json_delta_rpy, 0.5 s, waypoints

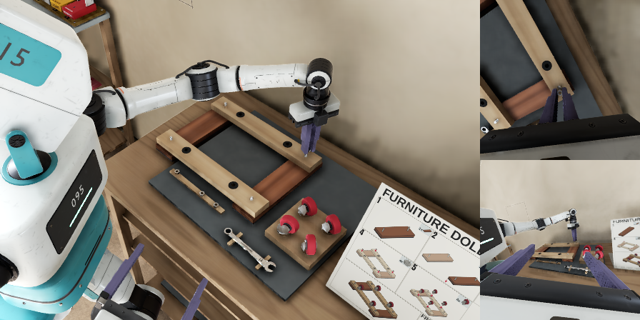R 353 -68 255, 15 99 -7, 94 -16 -29, 128. L 568 483 96, 0 0 -100, 80 60 0, 12. Base. Camera 585 -518 1076, -15 67 -73, 98 22 1

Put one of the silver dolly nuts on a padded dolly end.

{"right": {"position": {"x": -0.6, "y": -0.5, "z": -0.1}}, "left": {"position": {"x": -5.2, "y": 5.0, "z": -18.0}, "rotation": {"roll": -0.1, "pitch": 0.0, "yaw": 0.0}, "grip": 0.07}, "base": {"forward": 0.0, "left": 0.0, "turn_left": -0.1}}
